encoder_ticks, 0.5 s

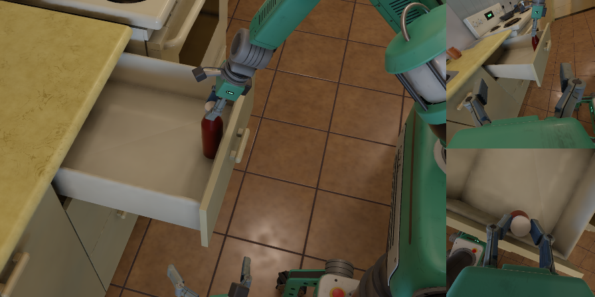R joints 144 -5 0 119 81 -8 92, 520 -246 182, 40 9 -91, 22 -97 0, 33. L joints 141 52 11 137 89 -30 -11, 415 177 271, 43 -88 -22, -90 -40 -16, 116. Torso joints 255. Camera 305 537 1162, 13 -56 -82, -97 -24 0
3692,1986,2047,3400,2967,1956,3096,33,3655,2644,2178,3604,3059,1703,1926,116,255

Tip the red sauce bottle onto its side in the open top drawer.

3616,1917,1998,3257,2894,1878,3228,25,3650,2642,2181,3602,3060,1702,1924,116,257
